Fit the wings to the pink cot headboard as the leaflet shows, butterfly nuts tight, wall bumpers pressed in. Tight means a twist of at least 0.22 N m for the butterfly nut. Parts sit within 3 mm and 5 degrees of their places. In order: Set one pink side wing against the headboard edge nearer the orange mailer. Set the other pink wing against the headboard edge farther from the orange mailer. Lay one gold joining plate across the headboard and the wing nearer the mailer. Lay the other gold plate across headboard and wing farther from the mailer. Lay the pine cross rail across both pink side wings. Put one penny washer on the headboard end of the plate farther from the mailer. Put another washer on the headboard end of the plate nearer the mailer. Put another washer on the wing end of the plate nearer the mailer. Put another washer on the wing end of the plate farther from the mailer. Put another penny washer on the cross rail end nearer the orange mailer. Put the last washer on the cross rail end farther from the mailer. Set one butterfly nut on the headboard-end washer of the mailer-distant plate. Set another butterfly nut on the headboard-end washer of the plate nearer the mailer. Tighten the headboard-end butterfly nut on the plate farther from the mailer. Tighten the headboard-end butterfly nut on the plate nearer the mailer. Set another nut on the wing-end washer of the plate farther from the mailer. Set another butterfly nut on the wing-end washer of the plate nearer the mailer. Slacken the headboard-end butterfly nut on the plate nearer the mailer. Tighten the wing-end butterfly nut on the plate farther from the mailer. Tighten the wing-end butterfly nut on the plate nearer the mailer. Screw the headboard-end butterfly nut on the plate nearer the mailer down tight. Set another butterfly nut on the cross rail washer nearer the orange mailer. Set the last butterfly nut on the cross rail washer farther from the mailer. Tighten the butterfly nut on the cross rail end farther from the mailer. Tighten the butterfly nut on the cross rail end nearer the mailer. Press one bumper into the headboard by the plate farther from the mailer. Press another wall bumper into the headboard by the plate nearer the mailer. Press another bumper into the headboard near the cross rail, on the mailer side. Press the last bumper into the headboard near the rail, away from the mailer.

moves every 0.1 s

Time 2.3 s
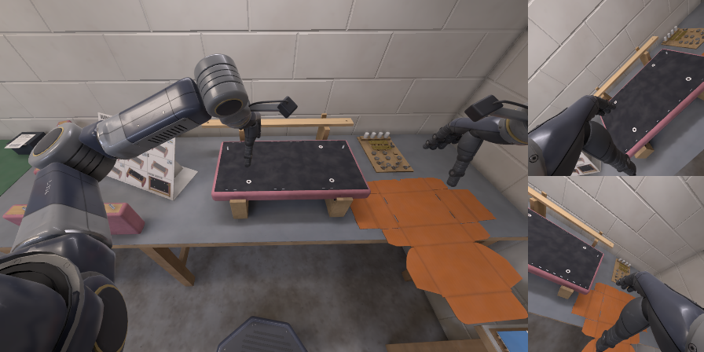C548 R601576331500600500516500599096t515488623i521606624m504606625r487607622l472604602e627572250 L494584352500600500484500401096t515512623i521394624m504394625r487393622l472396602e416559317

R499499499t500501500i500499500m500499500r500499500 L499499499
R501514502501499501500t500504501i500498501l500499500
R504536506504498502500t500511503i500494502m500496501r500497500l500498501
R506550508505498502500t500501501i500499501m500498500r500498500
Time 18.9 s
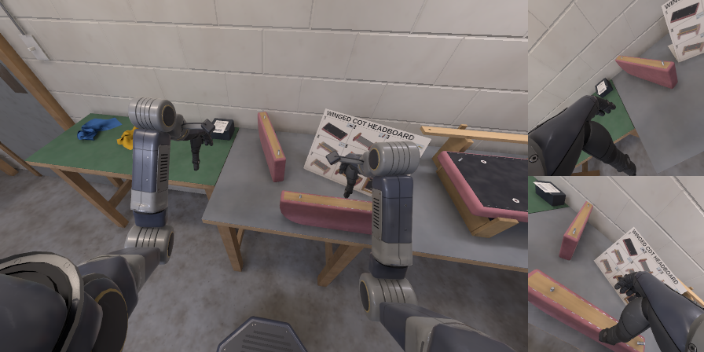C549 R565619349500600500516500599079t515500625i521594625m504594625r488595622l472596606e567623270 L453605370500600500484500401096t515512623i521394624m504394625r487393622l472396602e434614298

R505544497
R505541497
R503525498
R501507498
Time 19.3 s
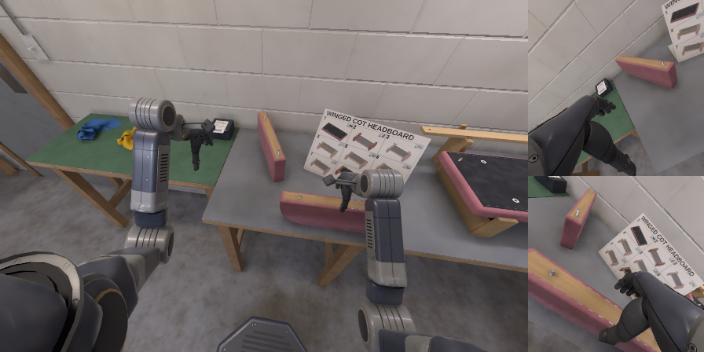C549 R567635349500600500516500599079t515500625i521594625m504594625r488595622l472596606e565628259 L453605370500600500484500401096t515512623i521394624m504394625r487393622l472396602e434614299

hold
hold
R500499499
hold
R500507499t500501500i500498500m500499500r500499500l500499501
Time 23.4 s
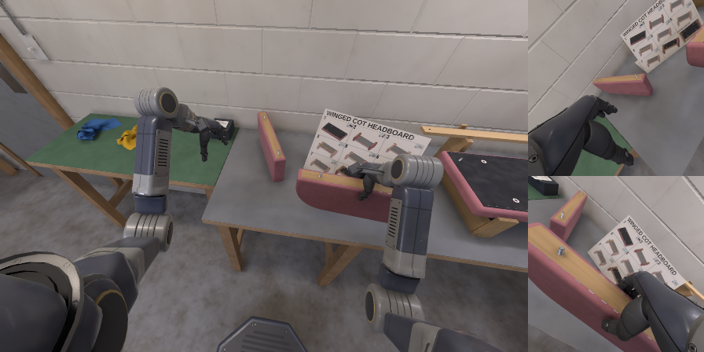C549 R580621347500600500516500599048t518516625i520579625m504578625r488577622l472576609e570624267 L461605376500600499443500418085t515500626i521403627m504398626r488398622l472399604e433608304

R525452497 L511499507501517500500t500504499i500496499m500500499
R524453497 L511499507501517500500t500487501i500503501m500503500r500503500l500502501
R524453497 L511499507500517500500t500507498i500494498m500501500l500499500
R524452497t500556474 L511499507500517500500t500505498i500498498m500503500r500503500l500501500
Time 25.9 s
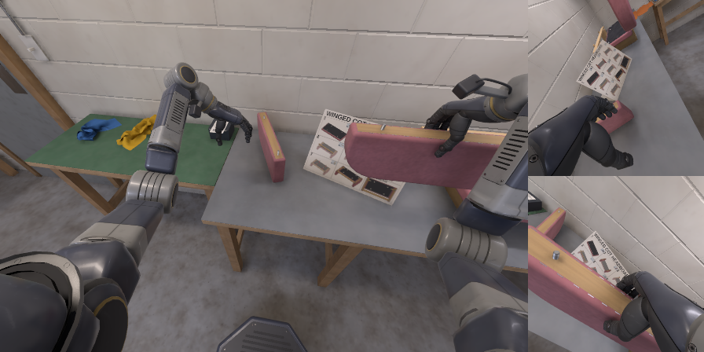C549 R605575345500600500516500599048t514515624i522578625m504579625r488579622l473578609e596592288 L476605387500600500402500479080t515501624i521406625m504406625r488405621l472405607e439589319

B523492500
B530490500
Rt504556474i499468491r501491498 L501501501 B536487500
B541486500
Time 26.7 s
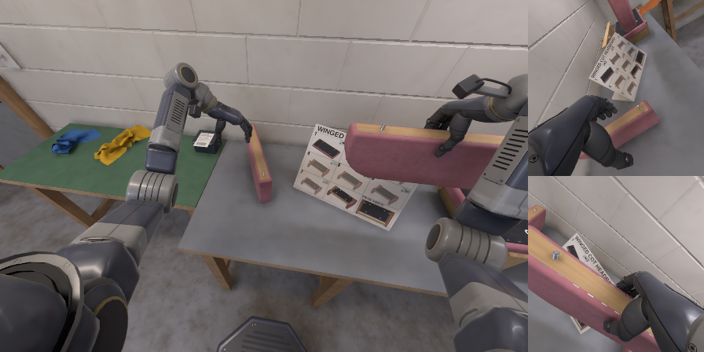C549 R606575345500600500516500599048t514515624i522578625m504579625r488579622l473578609e596592287 L476605387500600500402500479080t515501624i521406625m504406625r488405621l472405607e438589318

B548484500
B545485500
B541486500
B536487500
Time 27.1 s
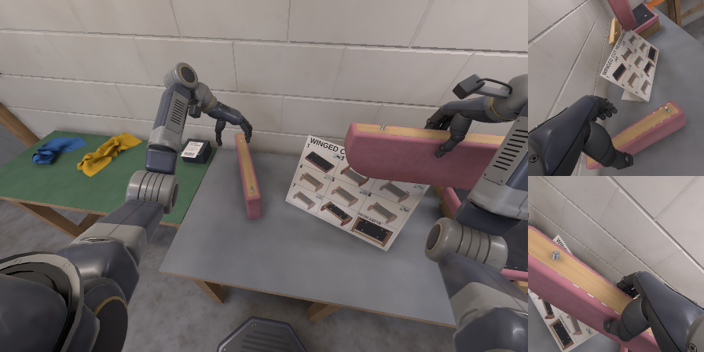C549 R605575345500600500516500599048t514515624i522578625m504579625r488579622l473578609e595592286 L475605387500600499402500479080t515501624i521406625m504406625r488405621l472405607e438589317

B530490500
B523492500
B516494500
B508497500
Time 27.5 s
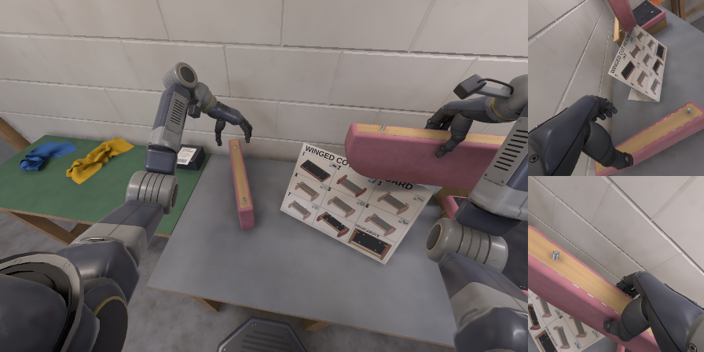C549 R605575345500600500516500599048t514515624i522578625m504579625r488579622l473578609e595592285 L475605386500600499402500479080t515501624i521406625m504406625r488405621l472405607e438589317

hold
hold
Rt505556474r500492499l499496500
hold
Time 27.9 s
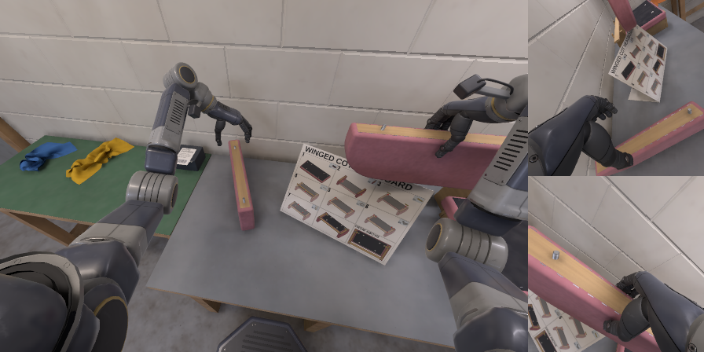C549 R605575345500600500516500599048t514515624i522578625m504579625r488579622l473578609e596592287 L475605387500600500402500479080t515501624i521406625m504406625r488405621l472405607e438589318

hold
hold
hold
hold
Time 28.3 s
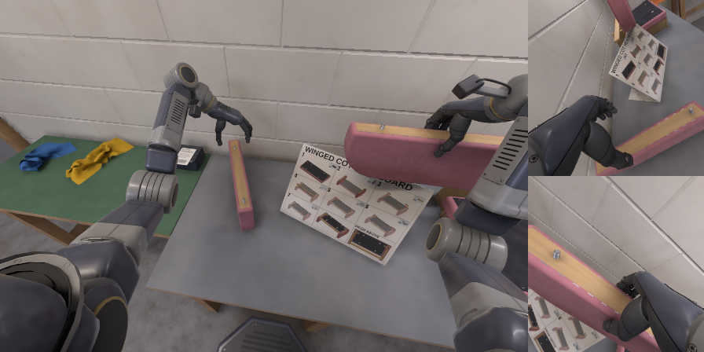C549 R605575345500600500516500599048t515515624i522578626m504579625r488579622l473578609e595592286 L475605387500600499402500479080t515501624i521406625m504406625r488405621l472405607e438589318

Ri498468490l500495500
hold
L499510498
L500528498
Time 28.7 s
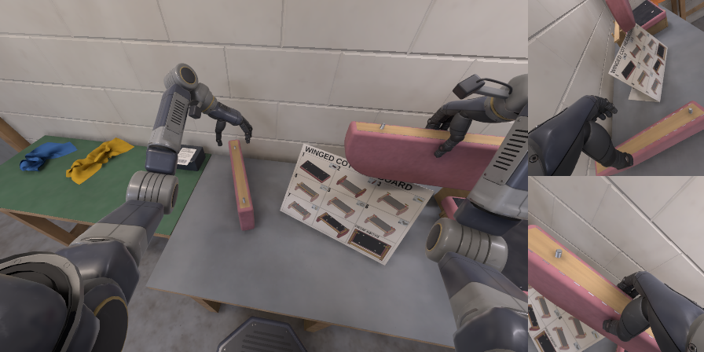C549 R605575345500600500516500599048t515515625i520578625m504578625r487578622l472577609e596592287 L476607387500600500402500479080t515501624i521406625m504406625r488405621l472405607e438590318

L500541498
L499544497500501500500
L499544496
L500543496
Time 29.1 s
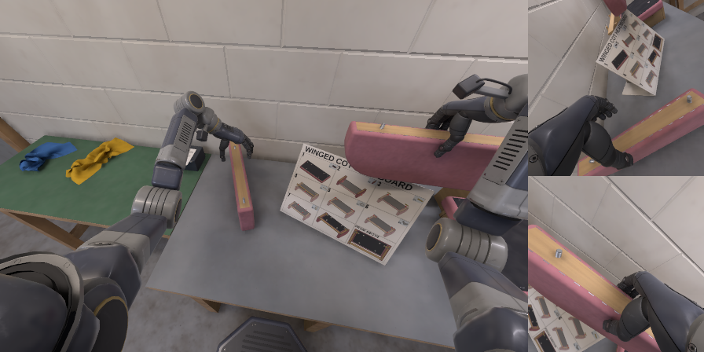C549 R605575345500600500516500599048t515515625i519578625m504578625r487578622l472577609e596592286 L476626386500600499402500480080t515501624i521406625m504406625r488405621l472405607e439598313

L500533497
L499514498
L499502498
hold
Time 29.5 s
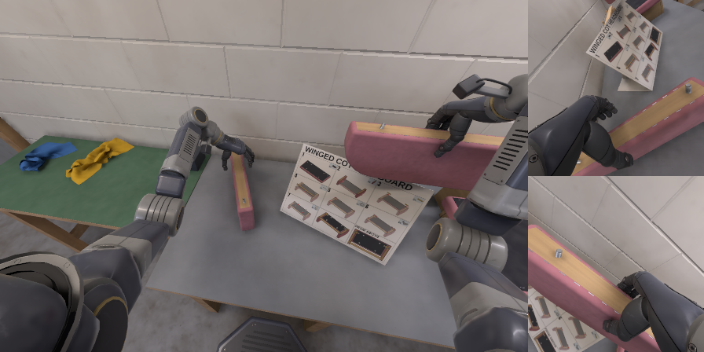C549 R605575345500600500516500599048t515515625i519578625m504578625r487578622l472577609e596592286 L476635386500600499402500480080t515501624i521406625m504406625r488405621l472405607e440602311

hold
hold
hold
L499498499
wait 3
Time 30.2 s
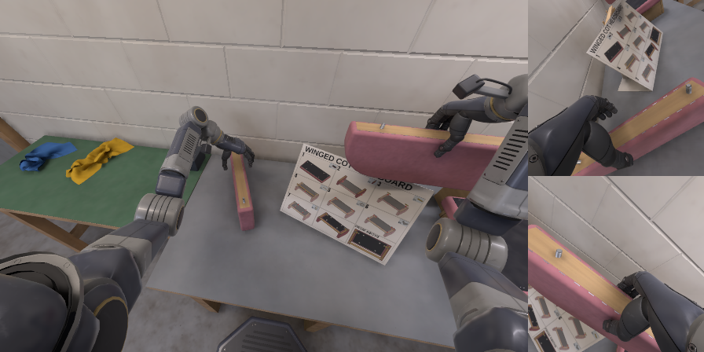C549 R605575345500600500516500599048t515515625i519578625m504578625r487578622l472577609e596592286 L476635386500600499402500480080t515501624i521406625m504406625r488405621l472405607e440601311

Rt502556473i501467490r501492498 L499513498t500499500i500501500m500501500r500501500
L499526498
L499525499
L499518499
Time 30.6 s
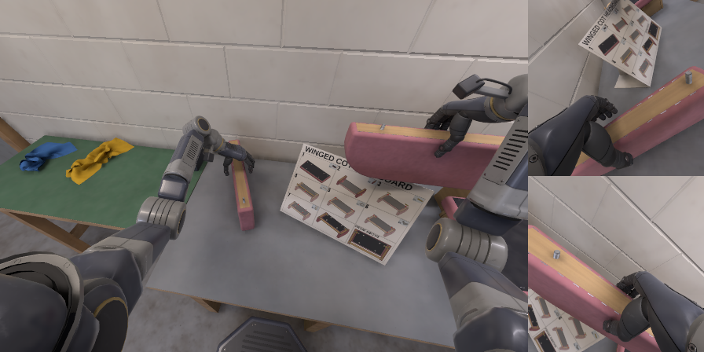C549 R605575345500600500516500599048t515515624i521578625m504578625r488578621l473577609e596592286 L476645386500600499402500480078t515500624i521407625m504407625r488406621l472405607e440603310

L499516498
L499514498
L499508498
hold
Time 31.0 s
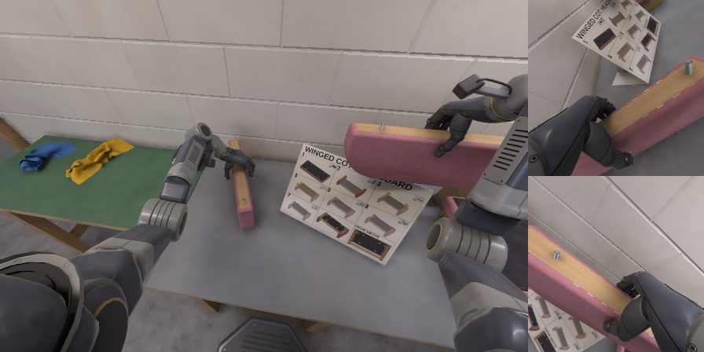C549 R605575345500600500516500599048t515515624i522578625m504578625r488578621l473577609e596592286 L476650386500600499402500480078t515500625i521407625m504407625r488406621l472405607e441604309

hold
Lt500496500i500505500m500504500r500504500l500504501
Lm500505500r500505500l500504502
Lt500496500i500505500m500505500r500505500l500502501
Lt500496500i500506500m500505500r500505500l500508501
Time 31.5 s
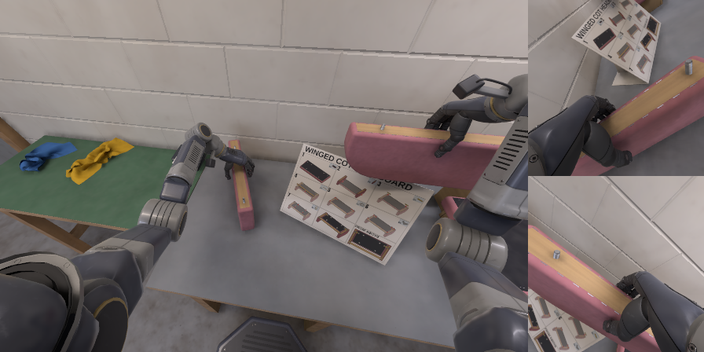C549 R605575345500600500516500599048t515515624i522578625m504578625r488578621l473577609e596592287 L476650386500600499402500480069t515496624i521412625m504412625r488411621l472408608e441604309

Lt500496500m500505500r500505500
L499499498t500496500i500505500m500505500r500505500
Lt500496500i500505500m500505500r500505500l500505500
Lt500496500i500505500m500505500r500505500l500506500
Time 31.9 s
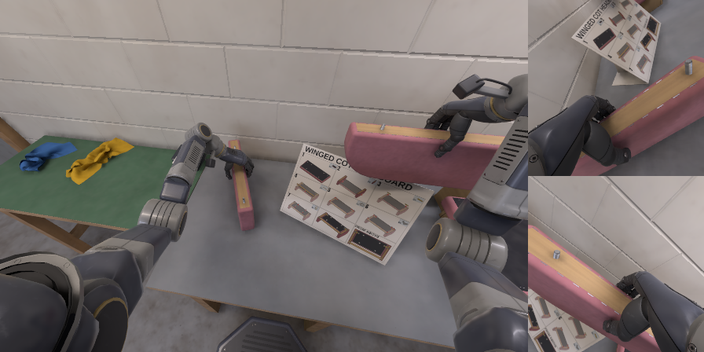C549 R605575345500600500516500599048t515515624i522578625m504578625r488578621l473577609e596592287 L476650386500600499402500480058t515491624i521419625m504418625r488417621l472418609e441604309

Lt500496500i500505500m500505500r500505500
Lt500496500i501500500m500505500r500505500l500505500
Lt500496500i500499500m500499500r500505500l500499500
Lt500499500i500501500m500501500r500505500l500501500
Lt501478497i499512499m500506499r500502500l500502500
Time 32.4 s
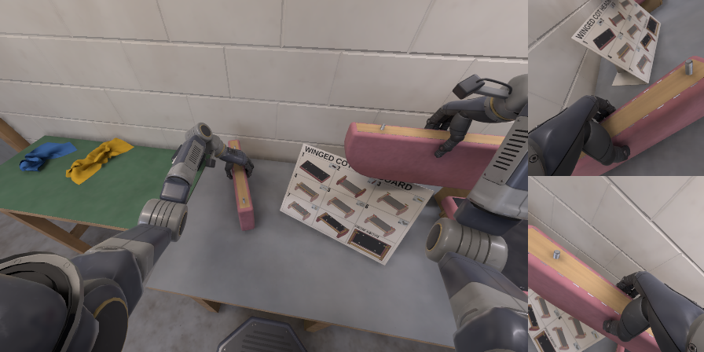C549 R605575345500600500516500599048t515515624i522578625m504578625r488578621l473577609e595592286 L476650386500600499402500480053t515488625i521420625m504420626r488421622l472421609e441604309

Lt503457487i499524495m500514496r500505499
Lt506444476i499531491m500517495r500508499l500505500
Lm500517495
Lt506445475i500533490m501520494r500509499l501505500
Ll501505500
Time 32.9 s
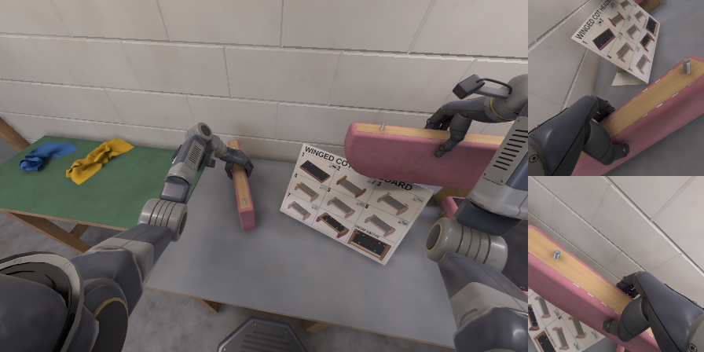C549 R605575345500600500516500599048t515515624i522578625m504578625r488578621l473577609e595592286 L476650386500600499402500481048t516485624i520421625m504421625r487422622l472422609e441604309

Ll501505500
R496496497e504500497 L498498498
R483497488e520501483 L497489497500498500500
R471499479e529499474 L495479496500496500500
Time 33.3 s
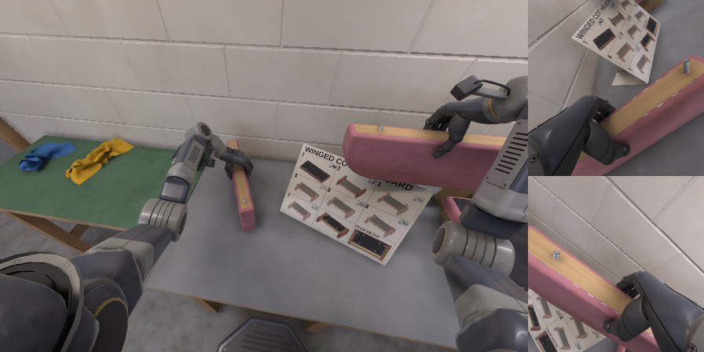C549 R603575343500600500516500599048t514515624i522578625m504578625r488578621l473578609e599592283 L476649385500600498402499480048t518485625i521422625m504422625r487423622l472424609e441605308

R477499482e519499482 L492469493501491499500t503445474m500519495r501509498l501505500
R491497490e506499495 L486464489501486499500
Re501499500 L484466487501483500500
Rt504556473r500492499l501495500 L484470488501483500500t500444474
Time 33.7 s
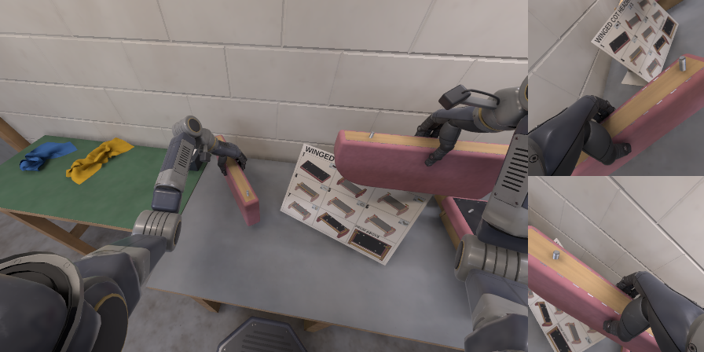C549 R597576339500600500516500599048t514515624i522578625m504578625r488578621l473578609e605592278 L471637382500600500408500461048t519485625i521422625m504423625r488424621l472425609e437610303

L484472488500484500500
L484471488500483500500
L484471488500483500500
L484472487500483500500
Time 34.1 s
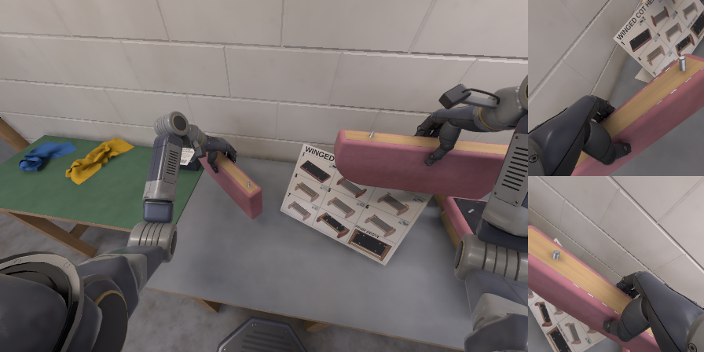C549 R597576339500600500516500599048t515515624i522578625m504578625r488579621l473578609e604592278 L464626377500600499421500439048t519485625i521422625m504423625r488424621l472425609e435614298

L484472487500483500500
R499496498 L484472488500484500500t499444474e493500498
L484472488500484500500
L484472488500483500500
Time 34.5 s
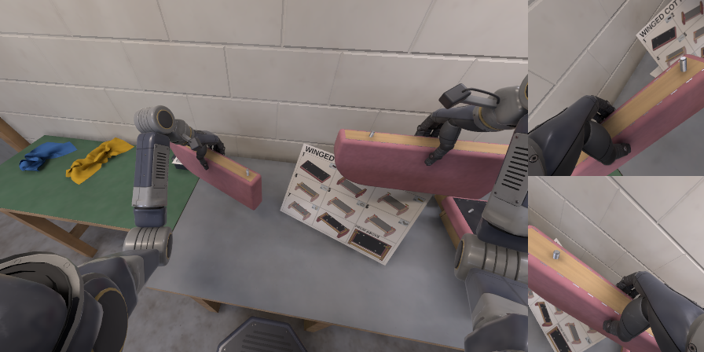C549 R597576340500600500516500599048t515515624i522578625m504578625r488579621l473578609e604592278 L457615373501600500440500420048t518485625i521422625m504423625r488423621l472425609e432614297

L484472487500483500500
L484472487500484501500
L483472487500484501500t499444474
L483472488500483500500
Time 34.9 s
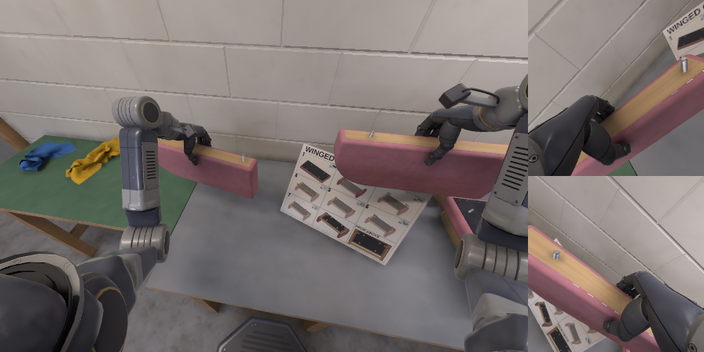C549 R597576340500600500516500599048t515515624i522578625m504578625r488579621l473578609e604592278 L450604368500600500462500407048t517485625i521422625m504422626r488423621l472425609e431613298

L484472488500483500500
L485473488500484500500
L490482491500490500500
hold
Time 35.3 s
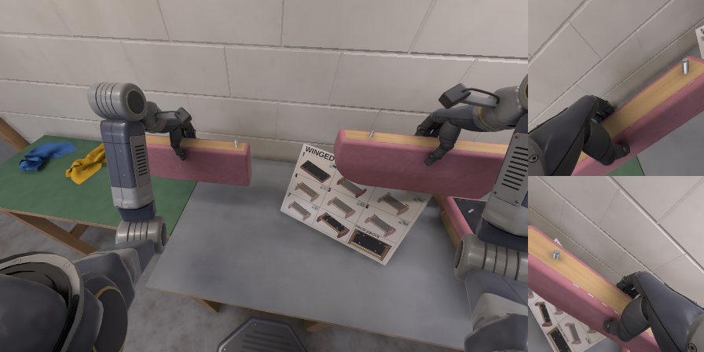C549 R597576340500600500516500599048t515515624i522578625m504578625r488579621l473578609e605592278 L444595364501600500484500401048t516485625i520422625m504422625r488423621l472424609e429609301

hold
hold
Lt499444474l502504500
hold
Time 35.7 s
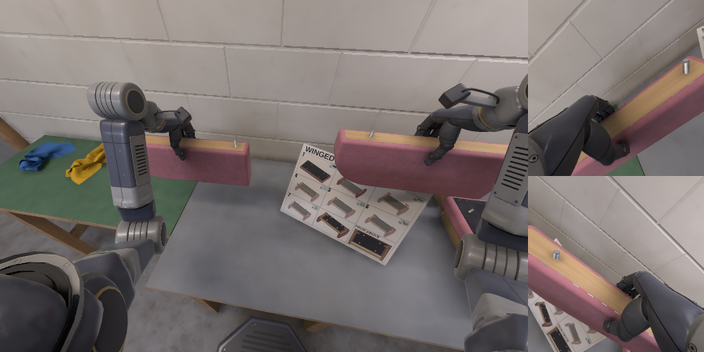C549 R597576340500600500516500599048t515515624i522578625m504578625r488579621l473578609e604592278 L444595364501600500484500401048t516485625i520422625m504422626r488423621l472424609e429609301

R500496496
Rt505556473m500482494l499495501 L500497497
R500496497 Lr501508499l501504500
L500496498
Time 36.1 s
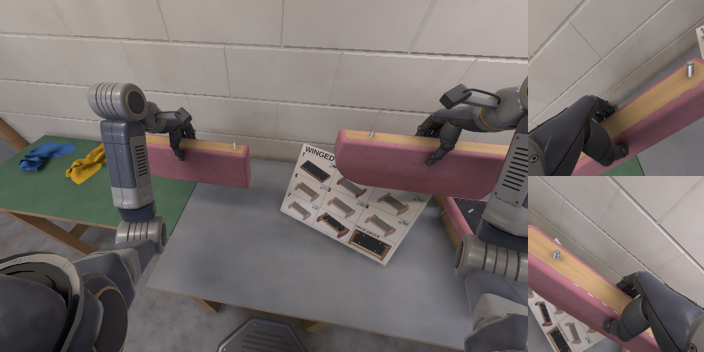C549 R597576339500600500516500599048t515515624i522578625m504578625r488578621l472577610e605592278 L444595364501600500484500401048t513486624i521423625m504423626r488422622l473423609e430610301

Rr501492499l500497500
R500495498
R500491498e502492501 L500492498e499492502
R499484497e501484500 L499484497e499484502
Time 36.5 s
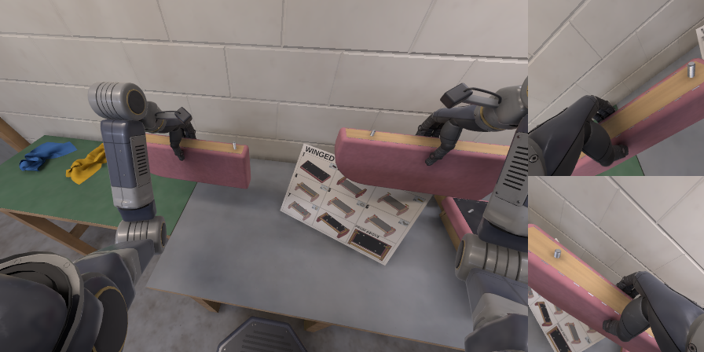C549 R598576339500600500516500599048t515515624i522578625m504578625r488578622l473577609e605592278 L444595364501600500484500401048t513486624i521423625m504422626r488422622l473422609e429609301

R499476497e500478501 L499476497t504443475i500531491l500504500e500478503
R499473497e500475503 L499473497e500475504
R499474497e500476503 L500474498e500476504
R499480498e499480501 L500480498e500480501
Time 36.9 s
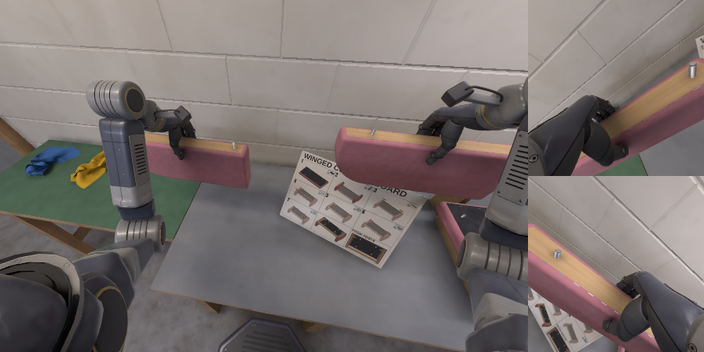C549 R597575339500600500516500599048t515515624i522578625m504578625r488578622l473577609e605591278 L444594364501600500484500401048t513486624i522423625m504422626r488422622l473422609e429609301

R500488498e499491499 L500488498e501490498
Re499498500 Le501497500
hold
Lt505443474l500505500
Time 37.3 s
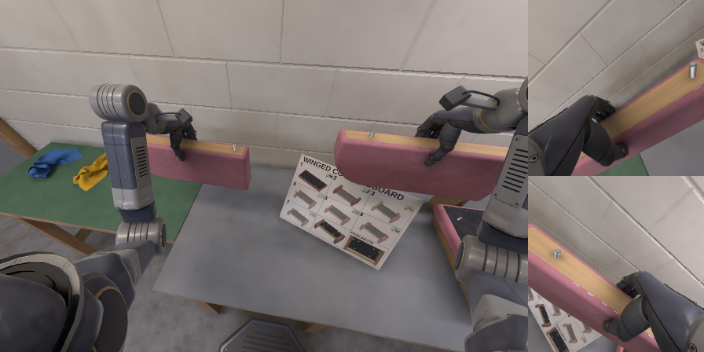C549 R598577339500600500516500599048t515515624i522578625m504578625r488578622l473577609e605592278 L444596364501600500484500401048t513486624i522423625m504422626r488422622l473422609e430610300

hold
hold
B496495500
B489484499
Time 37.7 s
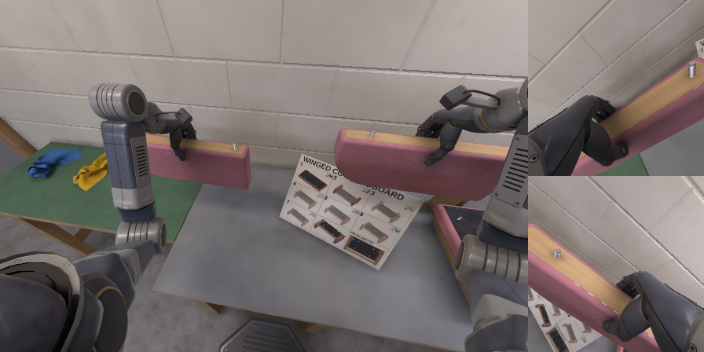C549 R598577339500600500516500599048t515515624i522578625m504578625r488578622l473577609e605592277 L444596364501600500484500401048t513486624i522423625m504422626r488422622l473422609e430610300

Rt503556473m501482494l501497500 B480471498
Lt506443474l499505500 B475463497
B474462497
L504493495500500501500 B478468498
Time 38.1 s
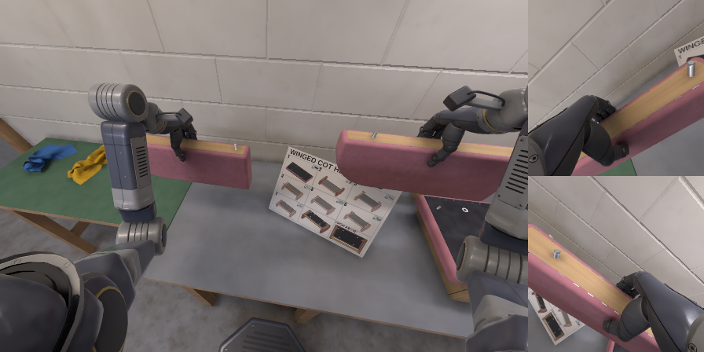C549 R598576338500600500516500599048t515515624i522578625m504578625r488578622l473578609e605592277 L445595363501600500484500401048t515486624i522423625m504423626r488422622l472423609e430610301

B486481499
R489496507 Ll500505500 B496493500
B501494500
B502486501
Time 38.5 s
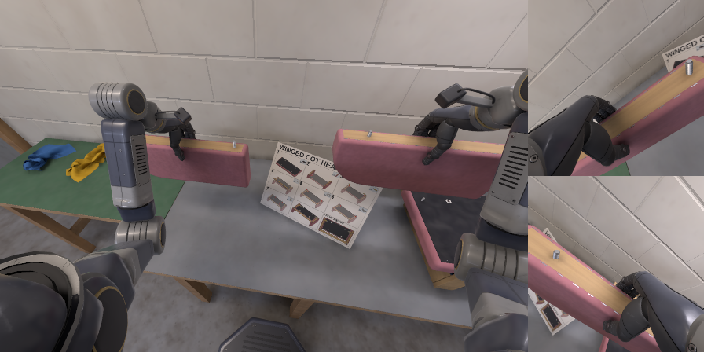C548 R596576341500600500516500599048t515515624i522578625m504578625r488578622l473578609e604592280 L443596365501600499484499401048t515486625i522423625m504423626r488423622l472423609e429610302

B501474500
B500464499
B499455499
B499448499
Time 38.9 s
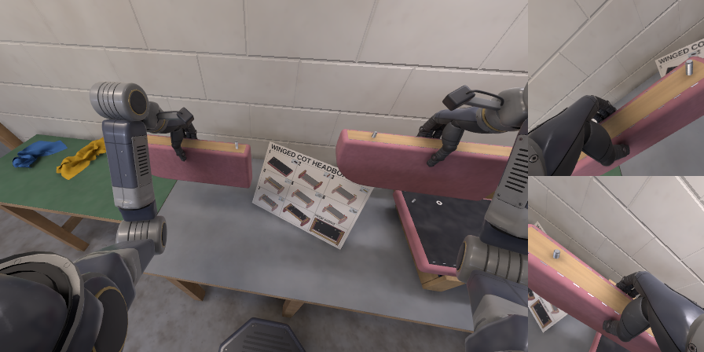C549 R599576339500600500516500599048t515515624i522578625m504578625r488578622l473578609e606592277 L445595363501600499484500401048t515486625i522423625m504423626r488423622l472424609e431609301

B499444500
B500442501
B500441501
B500441500
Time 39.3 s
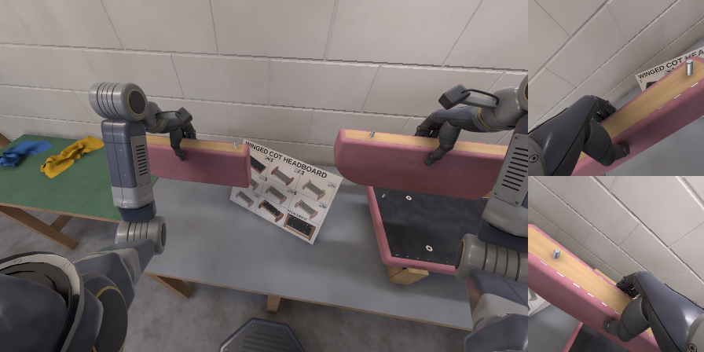C549 R597576340500600500516500599048t515515624i522578625m504578625r488578622l473578609e605592278 L444596364501600499484499401048t515486625i522423625m504423626r488423622l472424609e430609300

B500442499
B500445499
B500450500
L498497498 B500456500
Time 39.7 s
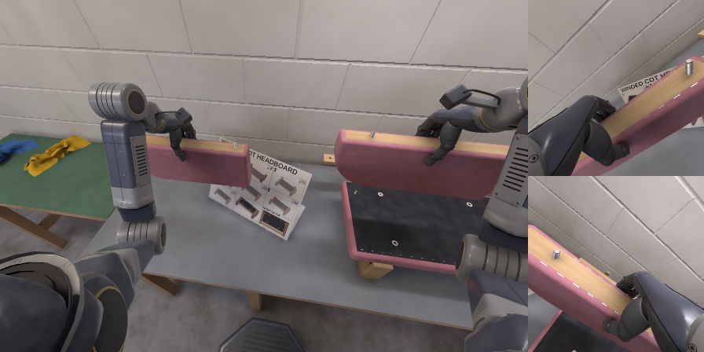C549 R597577339500600500516500599048t515515624i522578625m504578625r488578622l473578609e606592278 L444595364500600499484499401048t516486625i522423625m504423626r488423622l472424609e431610300

B500464500
B500473500
B500482500
B500491500
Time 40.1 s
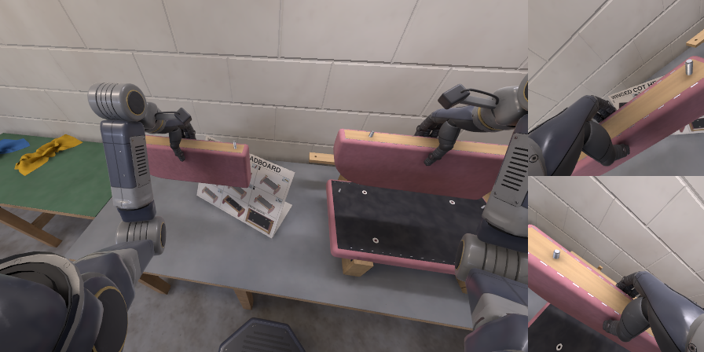C549 R597577340500600500516500599048t515515624i522578625m504578625r488578622l473578609e603592278 L443595364500600499484499401048t516486625i522423625m504423626r488423622l472424609e428610300

B500496500
Li498531490m501518494l501505500 B500492500
Rt505556473i498468490l500497500 B501484500
B501476500
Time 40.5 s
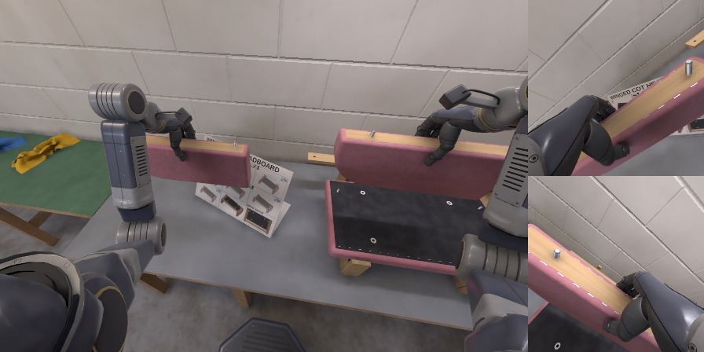C549 R598576339501600500516500599048t515515624i521578625m504578625r488578622l473578609e607592278 L444596364501600499484499401048t516486625i521423625m505423626r488423622l473424609e432610300

B501469500
B501462500
B501457500
B501452500
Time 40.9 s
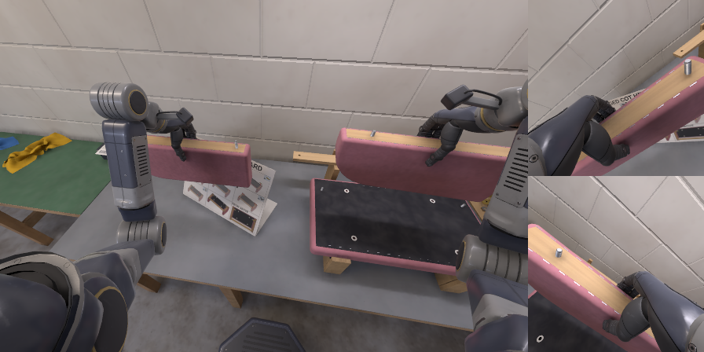C549 R598577339500600500516500599048t516515624i520578625m504578625r488578622l473577609e605592278 L444595364500600499484499401048t516486625i520423625m505423625r488423622l472424609e430610301

B501448501
B502444501
B502441500
B502438500
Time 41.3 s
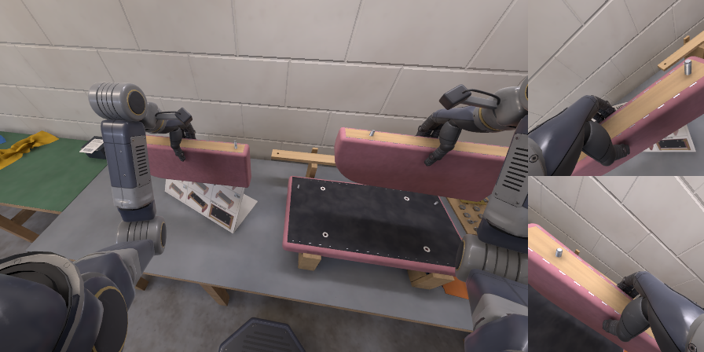C549 R598576339500600500516500599048t516515624i520578625m504578625r488578622l473577609e606592278 L444596364501600499484499401048t516486625i520423625m505423625r488423622l472424609e430610301

B502437500
B502436500
B501437501
B501439501
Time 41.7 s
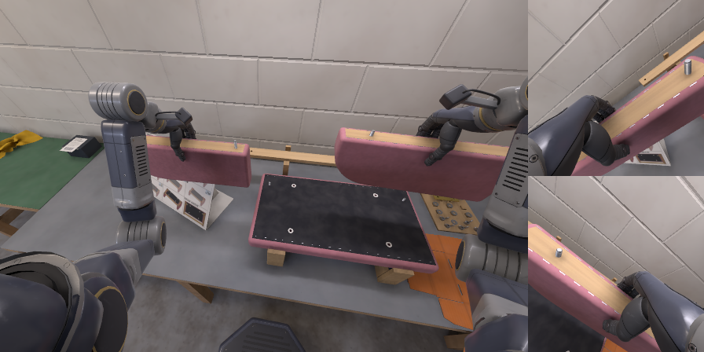C549 R597577339500600500516500599048t516515624i520578625m504578625r488578622l473577609e604592278 L444595364500600499484499401048t516486625i520423625m505423625r488423622l472424609e429610300

Rt503556473l500497500 B502442500
B502444500
B501448501
B501453501
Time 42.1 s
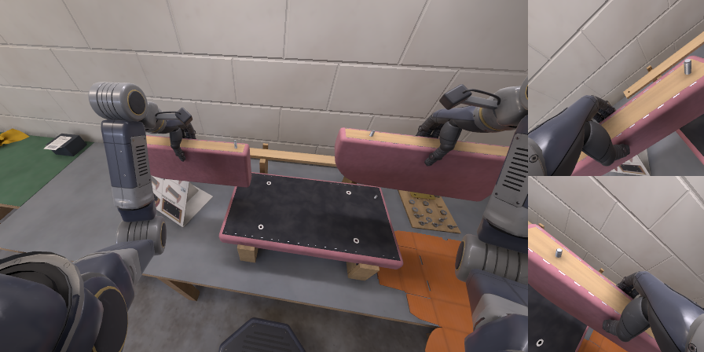C549 R597577339500600500516500599048t515515624i520578625m504578625r488578622l472577609e604592278 L444595364500600499484499401048t516486625i520423625m505423625r488423622l472424609e429610301

B501459500
B501465500
B501471500
B501478500
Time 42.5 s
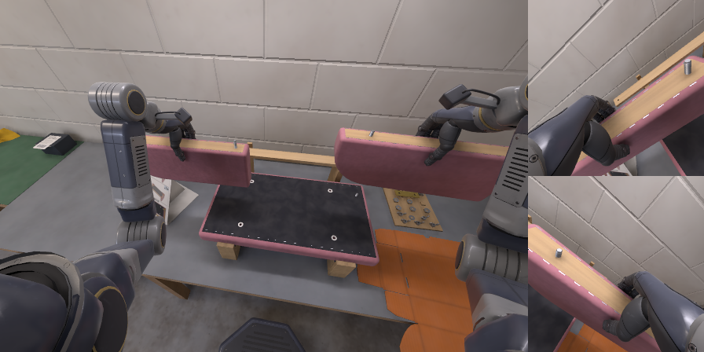C549 R597577339500600500516500599048t515515624i520578625m504578625r488578622l472577609e605592278 L443595364500600499484499401048t516486625i520423625m505423625r488423622l472424609e430610301

B500485500
B500493500
hold
hold
